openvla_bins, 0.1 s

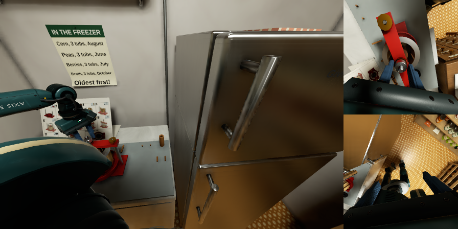R 288 47 57, -1 83 55, 77 36 -53, 110. L -367 105 498, 0 83 55, -45 49 -75, 36. Base. Head 34 34. Camera 586, 0 -83 -55

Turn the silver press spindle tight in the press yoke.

128 128 128 128 128 128 255 128 128 128 128 91 103 83 128 128 128 128 128
